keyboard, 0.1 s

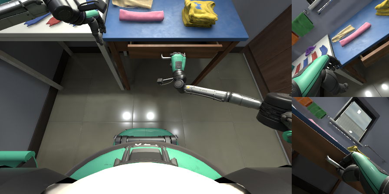R 158 517 448, 0 65 76, 0 -76 65, 0, tips 16 48 122, 23 53 125, 6 46 123, -12 52 121, -27 62 109. L -198 343 422, 5 100 4, 0 4 -100, 56, tips 15 -11 124, 21 -82 125, 4 -82 125, -13 -83 122, -28 -85 109. Base. Head 0 56. Camera 1177, 0 94 35, 100 0 0

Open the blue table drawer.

R> s5 ring 0 1 1 L> x1
